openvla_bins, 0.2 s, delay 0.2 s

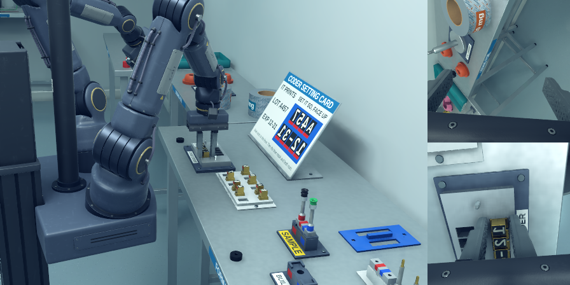R -22 28 1506, -4 93 36, -97 5 -24, 26. L -214 -279 1813, 31 45 84, -65 75 -17, 110. Base. Camera 602, 4 -93 -36

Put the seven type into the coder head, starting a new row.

136 123 112 128 128 128 68 128 128 128 128 128 128 255 128 128 128
